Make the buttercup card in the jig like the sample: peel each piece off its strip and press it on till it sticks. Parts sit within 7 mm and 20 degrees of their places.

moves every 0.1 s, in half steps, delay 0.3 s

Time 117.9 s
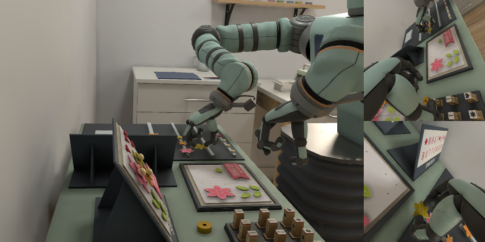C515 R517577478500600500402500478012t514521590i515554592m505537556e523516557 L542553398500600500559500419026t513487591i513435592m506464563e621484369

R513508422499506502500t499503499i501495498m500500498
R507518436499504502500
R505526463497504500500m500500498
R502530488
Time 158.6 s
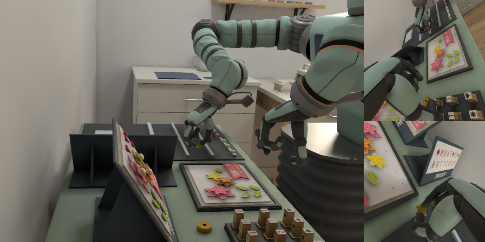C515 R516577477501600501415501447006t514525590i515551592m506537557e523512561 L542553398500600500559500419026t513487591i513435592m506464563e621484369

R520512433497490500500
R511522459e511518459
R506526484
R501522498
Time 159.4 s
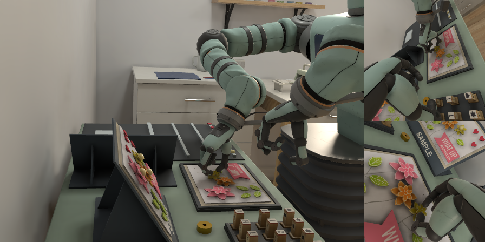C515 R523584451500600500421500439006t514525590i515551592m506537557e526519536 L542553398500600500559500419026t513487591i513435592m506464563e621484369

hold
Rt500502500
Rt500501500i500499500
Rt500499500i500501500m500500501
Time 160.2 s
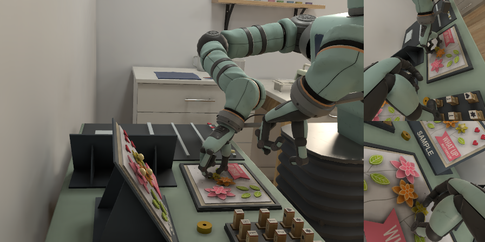C515 R523584451500600500421500439007t515525590i515551591m506537557e526519536 L542553398500600500559500419026t513487591i513435592m506464563e621484369

Rt500496501i499509501m500500503
Rt500496500i499508500m500500504
R502498501t500499500i499506501
Rm500500502
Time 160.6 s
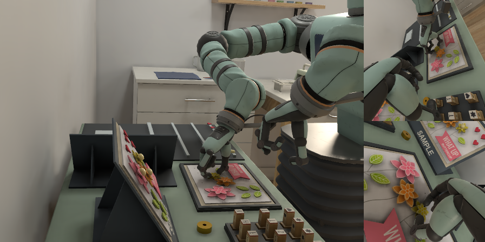C515 R523584451500600500421500439013t514520590i514556591m506537558e526519536 L542553398500600500559500419026t513487591i513435592m506464563e621484369

Rt500501500i500499500
Rt501504499i501495498m500500499
R502488501i501494498m500500497
R500482500
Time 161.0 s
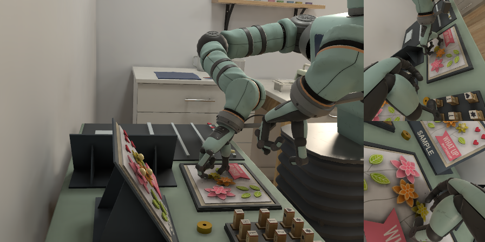C515 R523584451500600500421500439019t513518590i513563592m505536561e526519536 L542553398500600500559500419026t513487591i513435592m506464563e621484369

R488484492495500506500t500502500i500498500m500500497
R479490485492500512500t500498501i500502501m500500503
R486494488495500509500
R497496497
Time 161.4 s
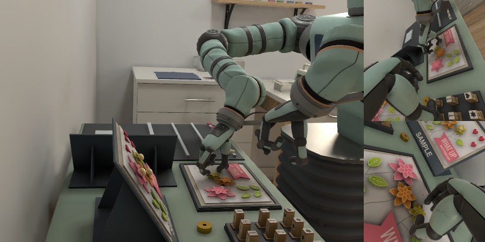C515 R522582451499600499421499439012t514522589i514557590m506537559e526518536 L542553398500600500559500419026t513487591i513435592m506464563e621484369

hold
hold
R500502503
R500506503
R503506503
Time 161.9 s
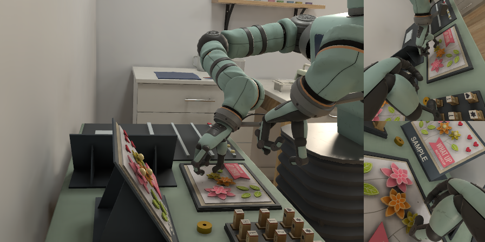C515 R519582448494600496421493439015t514520590i514559591m505537562e527519535 L542553398500600500559500419026t513487591i513435592m506464563e621484369

R503504503
R502504501
Rt500499501
hold
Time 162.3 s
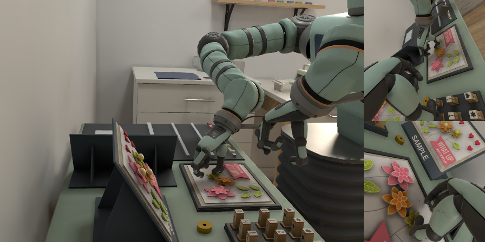C515 R519583448494600496421493439015t514520590i514559591m505537562e527520535 L542553398500600500559500419026t513487591i513435592m506464563e621484369

hold
R500486503t501500501
R502472510499496502500t501502500i500497499m500500499
R508466533500484500500t500504499i500496499m500500497
R514470561501472498500t500504499
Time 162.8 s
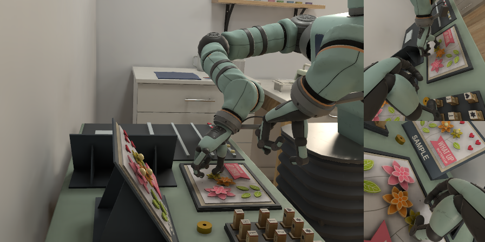C515 R519583448495600497421494439015t514520590i514559591m505537562e527520536 L542553398500600500559500419026t513487591i513435592m506464563e621484369

R515482584501466498500t500500501i500501501m500500501e485474592
R516492595501464498500t500501500i500499500m500500501e491476600
R518498599503464497500t500499501i500501501m500500503
R519498598504464498500
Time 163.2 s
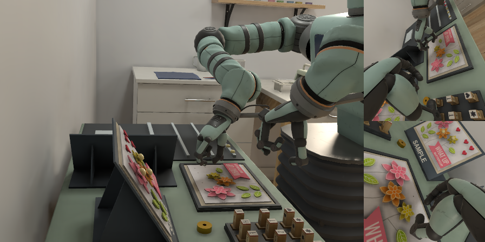C515 R521577457495600496431494428010t514523589i515556590m506537559e523514550 L542553398500600500559500419026t513487591i513435592m506464563e621484369

R519498598504464498500
R519498598504464498500t500499500
R518498599503464497500e529456587
R518498599503464497500e532444577
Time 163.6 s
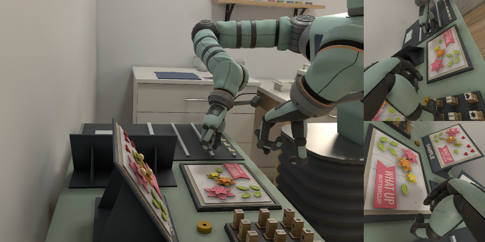C515 R523577476496600496450495414011t514523590i515556591m506536562e524511567 L542553399500600500559500419026t513487591i513435592m506464563e621484369

R518498599504464498500
R519500598504464498500
R518498594503464497500
R516498589503468497500e537448539
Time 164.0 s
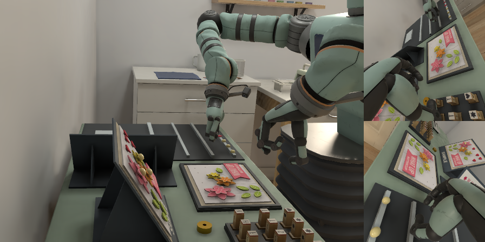C515 R527577497498600498475497403012t514522590i515557591m506537563e529502587 L542553399500600500559500419026t513487591i513435592m506464563e621484369

R511502577503472500500e538496551
R512508563501472498500
R510506540501480498500
hold
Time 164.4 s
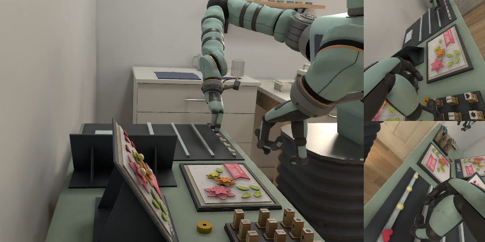C515 R530577517499600499500499400012t514522590i515557591m506537563e538489598 L542553398500600500559500419026t513487591i513435592m506464563e621484369

hold
hold
hold
hold
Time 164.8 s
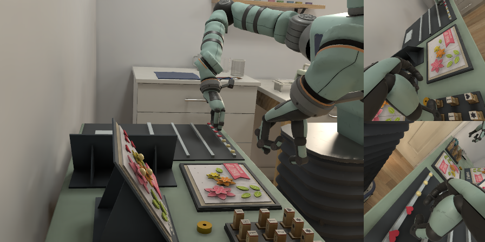C515 R532579526500600500514500401012t514522590i515557591m506537563e543493606 L542553399500600500559500419026t513487591i513435592m506464563e621484369

R510514503
R517530504
R516528503
R509518502
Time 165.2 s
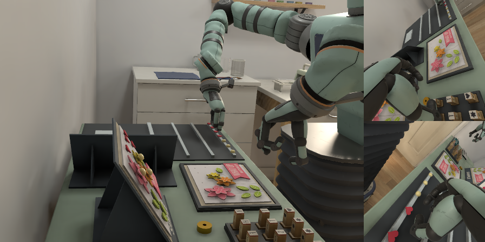C515 R532579526500600500514500401012t514522590i515557591m506537563e543493606 L542553398500600500559500419026t513487591i513435592m506464563e621484369

R502508501
hold
hold
Rt501503500i500498501
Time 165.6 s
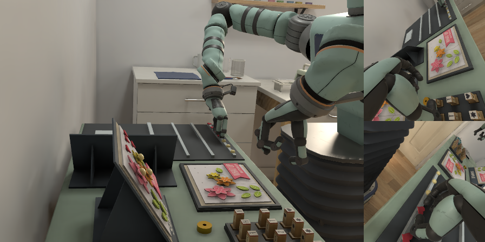C515 R534584526500600500514500401012t514522590i515557591m506537563e542496605 L542553399500600500559500419026t513487591i513435592m506464563e621484369

Rt500505500i500496501
hold
Rt500503500i500496500
Rt500498500i500499500
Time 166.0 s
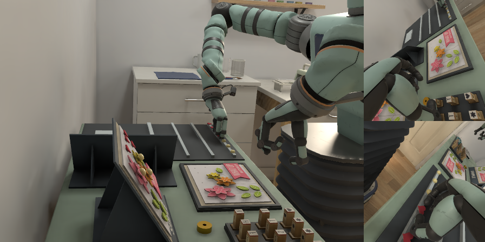C515 R534585526500600500514500401010t515523590i515556591m506537563e541496605 L542553399500600500559500419026t513487591i513435592m506464563e621484369

Rt500500499i500498499m500500499
Rt500501499m500500497
Rt501503499i501497499
Ri501497499m500500497
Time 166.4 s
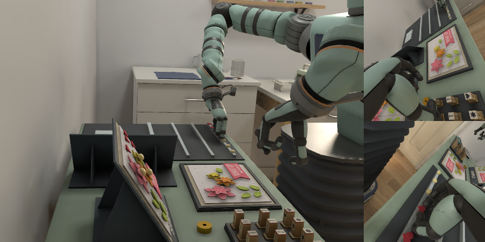C515 R534585526500600500514500401006t514525590i515552591m506537563e541496605 L542553399500600500559500419026t513487591i513435592m506464563e621484369

Rm500500497
Rt500501500i500498500
R502492501m500500498
R502484501
R503474500
R503468500t500502499
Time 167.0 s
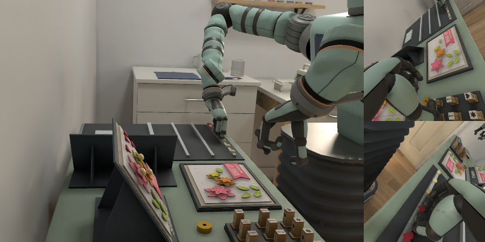C515 R534585526500600500514500401005t515527590i516551591m506537558e541496605 L542553398500600500559500419026t513487591i513435592m506464563e621484369

R504478501i500498499
hold
hold
hold
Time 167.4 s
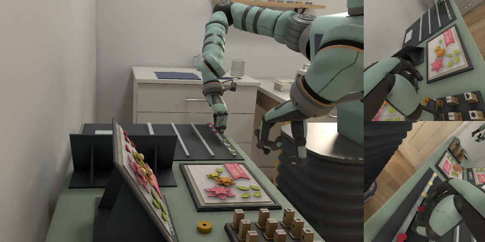C515 R534580526500600500514500401004t515527590i515550591m506537557e543493606 L542553399500600500559500419026t513487591i513435592m506464563e621484369

hold
R496490481e483492477
R491482455
R485486427
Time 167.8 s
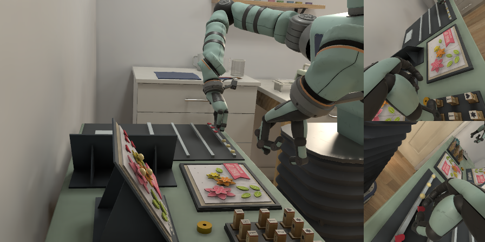C515 R534579526500600500514500401004t515526590i515550591m506537557e543493606 L542553399500600500559500419026t513487591i513435592m506464563e621484369

R478494405
R476498396e443498397
R477496394t500503499i500497499e453496395
R479496395m500500499
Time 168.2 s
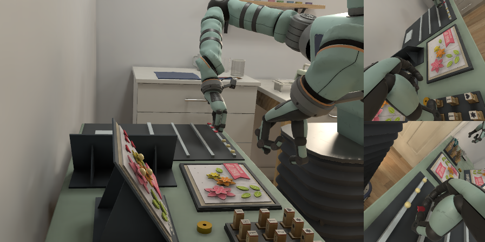C515 R531577514500600500514500401004t515526590i515550591m506537557e537491598 L542553399500600500559500419026t513487591i513435592m506464563e621484369

R479498395t500504499
R476498396i501496499m500501498
R476496396
R476496396e490532410
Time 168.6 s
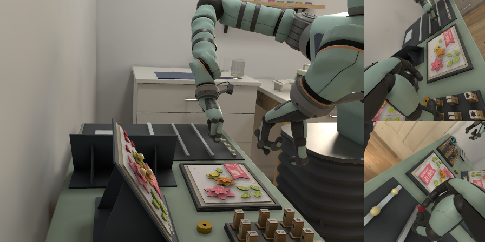C515 R526577491500600501514501401004t515526590i515550591m506537556e527491575 L542553398500600500559500419026t513487591i513435592m506464563e621483369

R476498396t500503499i500498499e495534410
R476498396t500502499m500499501e503540410
R476498398i500499499m500499502
R480506412m500499503
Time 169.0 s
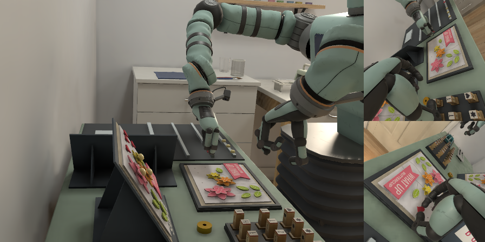C515 R521577467501600501514501401005t515526591i516550592m506538555e523497555 L542553398500600500559500419026t513487591i513435592m506464563e621484369

R486520433t500501499i500499500m500500503
R491526464m500500503
R496530489t500502499
R500524500
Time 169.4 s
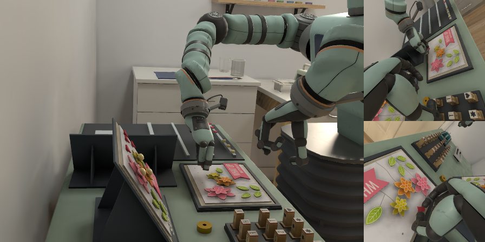C515 R516580445501600501514501401004t515526591i515550591m506536557e526509533 L542553398500600500559500419026t513487591i513435592m506464563e621484369

R502514501t500501499
hold
hold
Rt501503500i501497499
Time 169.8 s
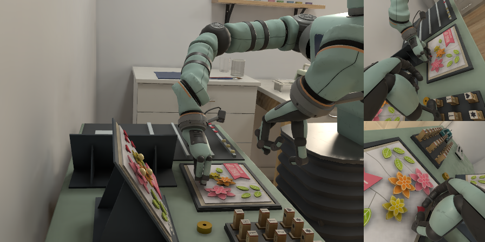C515 R515585443500600500514500401004t515526590i515550592m506536559e527513531 L542553399500600500559500419026t513487591i513435592m506464563e621484369

Rt501504499m500500498
Rt500503500
Rt500501500i500499500m500500499
Rt500499500i500501500m500500501
Rt500498500i499502500
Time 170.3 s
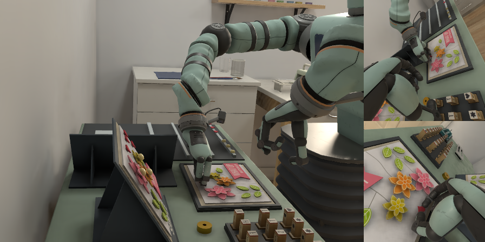C515 R515585443500600500514500401004t515526590i516550591m506536558e527514531 L542553398500600500559500419026t513487591i513435592m506464563e621484369

Ri499503500
Rt499497500i499503500
R502500504t499496500i499505501
Rt499498500
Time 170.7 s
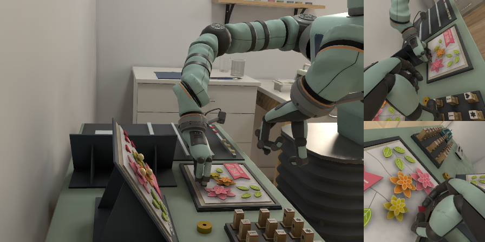C515 R515585443500600500514500401006t515525589i515550591m506536559e527514531 L542553398500600500559500419026t513487591i513435592m506464563e621484369

Rt500501500i499505502
Rt500501500
R502498501i499505502
R502490501
R503482500i499504502
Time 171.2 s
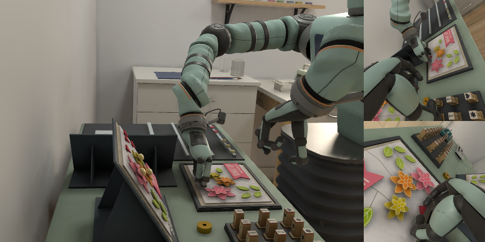C515 R515585443500600500514500401010t514523589i515553590m506536559e527514531 L542553399500600500559500419026t513487591i513435592m506464563e621484369

R506484490493500499500m500500501
R511490481486500498500t500500501i500499500m500500502
R509494486488500498500i500499499m500500503
hold
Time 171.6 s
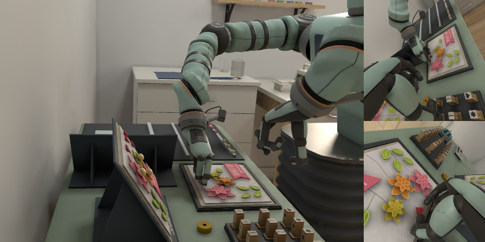C515 R515583442500600498514498401012t514523589i514558592m506536559e527513531 L542553398500600500559500419026t513487591i513435592m506464563e621484369

Rt501500500
Rt501500500
hold
R502502504e502498494
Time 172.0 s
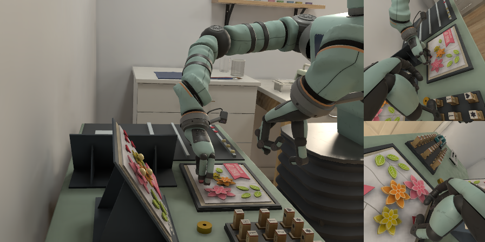C515 R516583439501600493514493401011t514523590i514557591m506536562e527515531 L542553398500600500559500419026t513487591i513435592m506464563e621484369

R503506503e504502493
R502506501e502510494
R502504501e501512496
R503504503e503510497
Rt500499501e503508497
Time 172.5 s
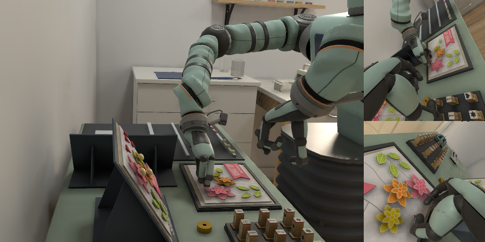C515 R516584439501600493514493401011t514523590i514557591m506536562e528515531 L542553398500600500559500419026t513487591i513435592m506464563e621483369

Rt500499502
hold
R502500501t500498502
R502488501t500498502
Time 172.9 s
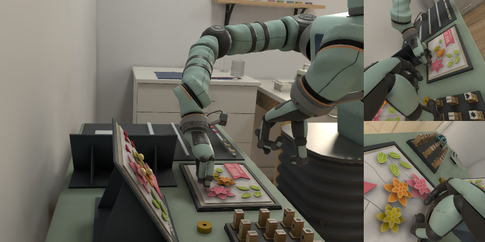C515 R516584440501600493514493401011t514523589i514557591m506536562e528515531 L542553399500600500559500419026t513487591i513435592m506464563e621484369

R502474507t500498502
R505462531500500500500
R511460559t500500499
R517474585503500500500
R519490605e487458583
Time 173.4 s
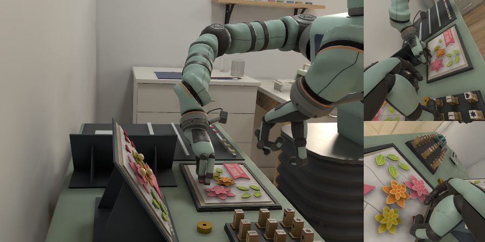C515 R516582440501600493514493401012t514522591i514557591m506536562e527513532 L542554398500600500559500419026t513487591i513435592m506464563e621484369

R519496611503500500500
R519498611
R519498611
R519498613504500498500e511482593
